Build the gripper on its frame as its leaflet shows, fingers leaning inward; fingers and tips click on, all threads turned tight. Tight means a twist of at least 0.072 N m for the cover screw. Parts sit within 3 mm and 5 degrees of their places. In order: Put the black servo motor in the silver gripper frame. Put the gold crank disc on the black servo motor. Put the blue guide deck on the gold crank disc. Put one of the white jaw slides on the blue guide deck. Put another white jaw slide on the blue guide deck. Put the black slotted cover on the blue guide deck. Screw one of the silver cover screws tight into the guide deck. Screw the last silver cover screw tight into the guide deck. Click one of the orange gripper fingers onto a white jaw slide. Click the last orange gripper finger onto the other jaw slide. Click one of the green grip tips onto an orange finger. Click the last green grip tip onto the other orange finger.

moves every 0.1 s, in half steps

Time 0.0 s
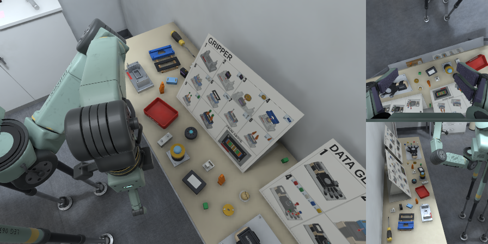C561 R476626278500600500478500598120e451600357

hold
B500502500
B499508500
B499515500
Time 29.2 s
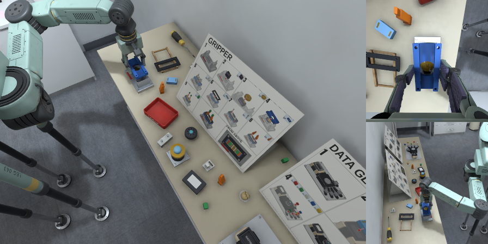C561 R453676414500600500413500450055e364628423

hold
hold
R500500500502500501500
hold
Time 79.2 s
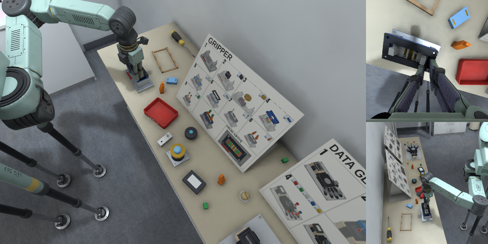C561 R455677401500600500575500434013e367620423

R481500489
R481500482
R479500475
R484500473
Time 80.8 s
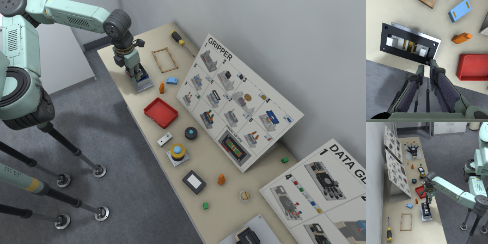C561 R451677398501600500575500434012e364620422

R502500488
R515500501
R519500511e517508506
R519500518
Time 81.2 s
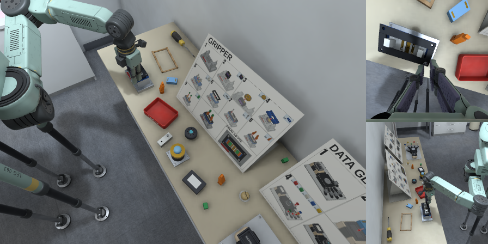C561 R453677398499600499575500434013e367620423

R521500523
R512500519
R496500511
R485500501
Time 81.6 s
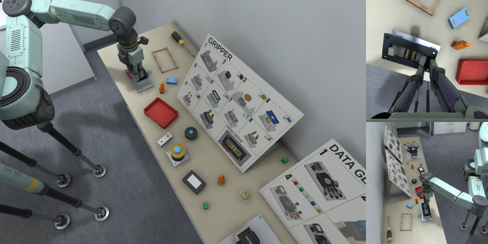C561 R455677402500600500575500434013e367620423

R481500489
R479500482
R479500477
R490500481
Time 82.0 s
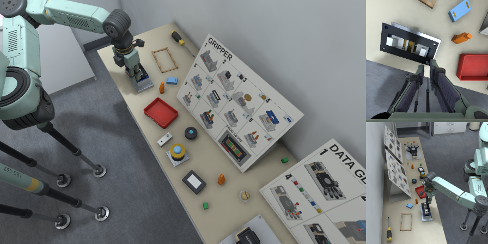C561 R451677398501600500575499434012e364620422

R502500488
R515500501
R519500513
R518500520
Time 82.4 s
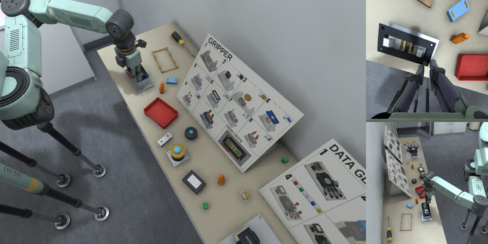C561 R453677398499600499575500434012e367620423

R521500525
R517500530
R510500531
R501500520
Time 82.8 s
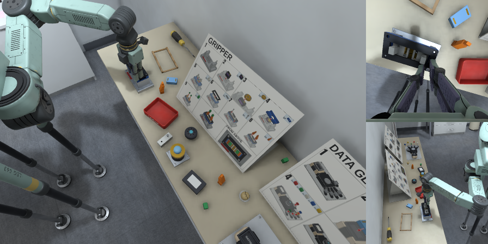C561 R454677402499600499575500434012e367620423

R485500490
R479500482
R479500477
R488500481
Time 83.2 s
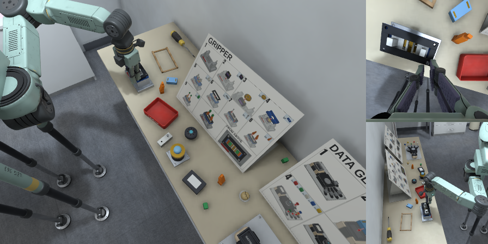C561 R451677398500600500575500434012e364620422

R502500488
R513500499
R517500511
R508500514
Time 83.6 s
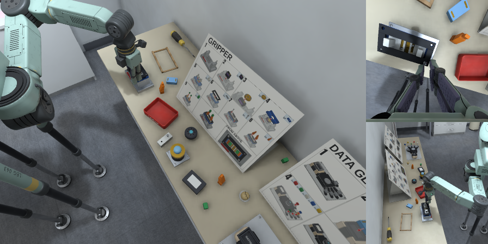C561 R453677397499600500575500434012e367620423

R501500513
hold
R503500510
hold
hold
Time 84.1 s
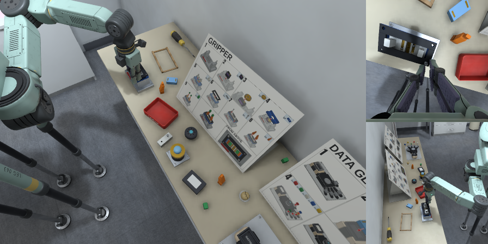C561 R453677398499600499575500434011e366620422

R505500510503500499504
hold
R505498510
hold
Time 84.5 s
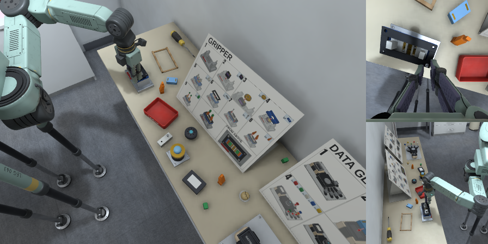C561 R453677399500600499575500434016e366620423

R500500500
hold
hold
hold
hold
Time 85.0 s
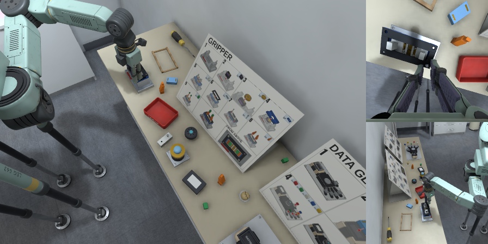C561 R453677399500600500575500434016e366620423

R500500500500500500484
hold
hold
hold
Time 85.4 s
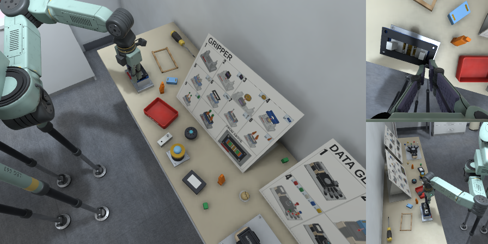C561 R453677399500600500575500434008e366620422

hold
hold
R500500500500520500500
R497502501500558500500
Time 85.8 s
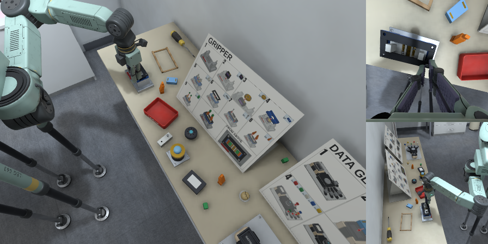C561 R453677399500600500567500425008e366620423

R497502503500584500500
R498502506500592500500
R499502504500572500500
R499502502500536500500
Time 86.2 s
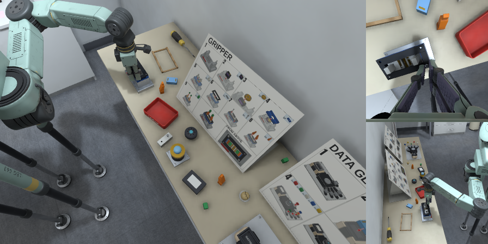C561 R453677400500600500516500401008e366626424

hold
R500500500500502500500
hold
hold
R500500500500500500510
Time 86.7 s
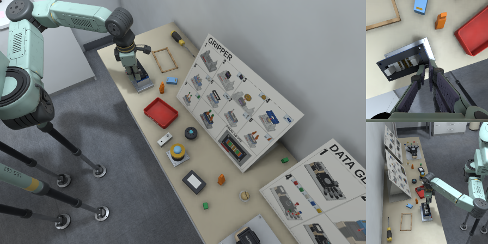C561 R453677400500600500514500401008e366626424

R500500500500500500505
hold
hold
R500494500
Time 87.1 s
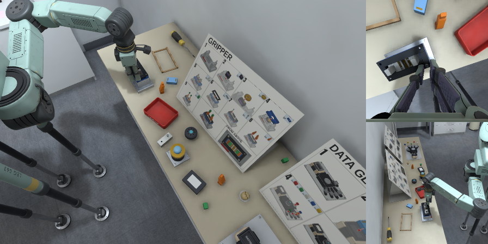C561 R453677400500600500514500401013e366626424

R500480500
R500468500
R500464500e505486498
R500474500e504494500
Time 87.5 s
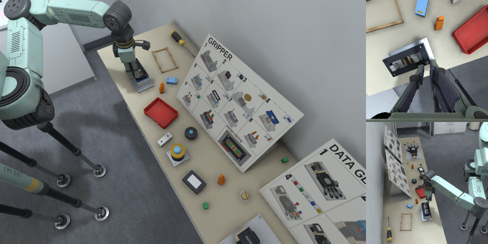C561 R453671400500600500514500401013e366623423

R500488500
hold
hold
R507502486500508500510
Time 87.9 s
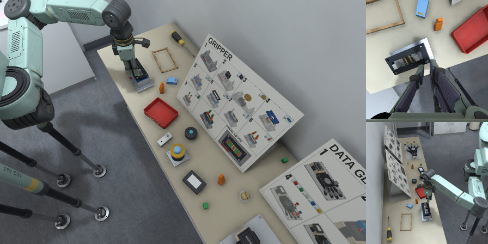C561 R453669400500600500514500401013e367623423

R519504466500518500500
R534508438500534500500
R547510415500550500500
R557512398500560500500
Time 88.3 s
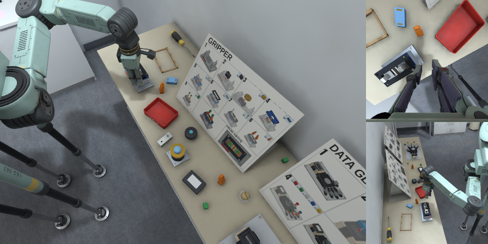C561 R460671388500600500490500400023e378623425

R563512389500564500500
R563512389500564500500
R562512386500566500500
R561512388498566499500
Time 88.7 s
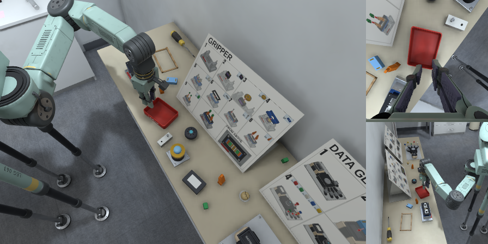C561 R473673364499600501445500417023e406622423

R559512392498562499500
R555516403499556497500
R548520416499550497500e591516457
R531524445498532499500e557522472
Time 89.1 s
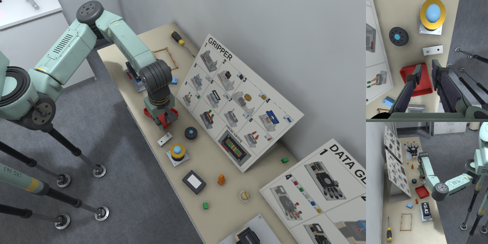C561 R485677343500600501415500448023e431624414

R514526475498514499500e526522488
R505520493
R501510498
hold
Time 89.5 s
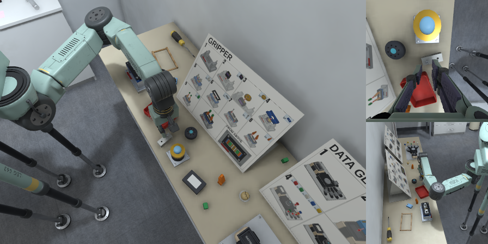C561 R487681339500600500412500453023e434627412

R501500503500500500500
hold
R500500500
R500502500500500500494
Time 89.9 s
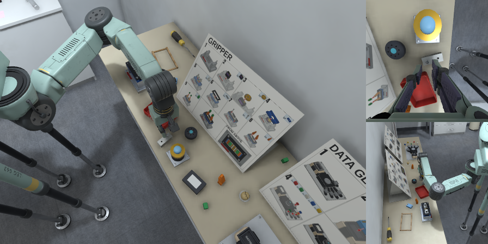C561 R487681339500600500412500453023e434627412

R499514502
R500528504
R499534502
R500530500
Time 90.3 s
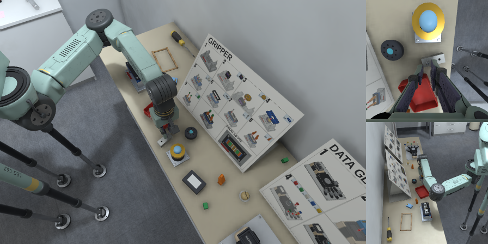C561 R487686340499600500412499453017e434630413

R500516500
hold
hold
R500500500500500500483
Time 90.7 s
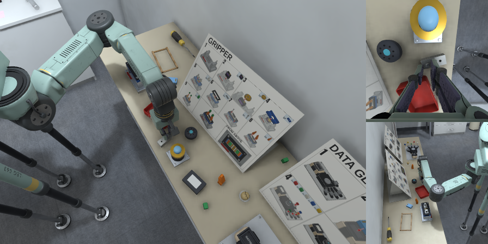C561 R487688340500600500412500453017e434631413

hold
hold
hold
hold
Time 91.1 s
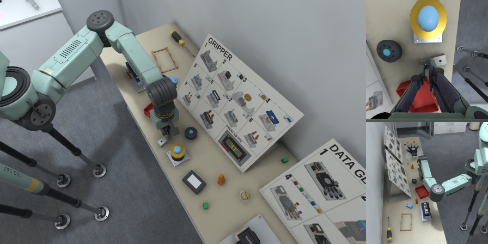C561 R487688340500600500412500453008e434631413

hold
R500498500
R500484500
R499464504
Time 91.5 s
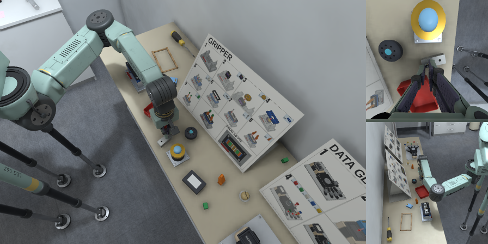C561 R487686340500600500412500453007e434630413

R492440521500502500500
R483426545500506500500
R470436576500508500500
R460458601500510500500
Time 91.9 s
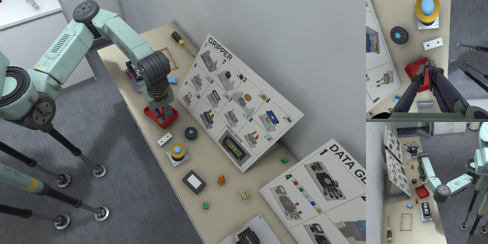C561 R482672352501600500409500458007e425624417

R454474617500512500500e380480541
R452482619501512503500e381482533
R452484617501512503500e387488522
R454484617502512501500e386484513
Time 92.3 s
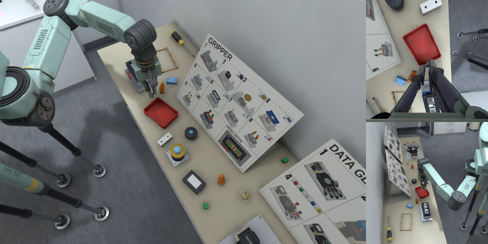C561 R472668377500600500406500466007e399622424

R455482622502512501500e391486506
R453482619502512501500e400476495
R454484617502512501500e409484492
R453484619500512500500e422500492
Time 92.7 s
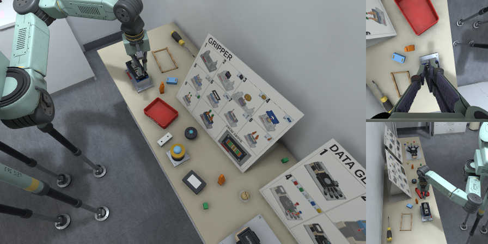C561 R461664403500600500403500475007e377619424

R455484616500512500500e430488487
R457490610502510501500e444478484
R461504599502508501500e457494488
R470522576502508501500e471520498
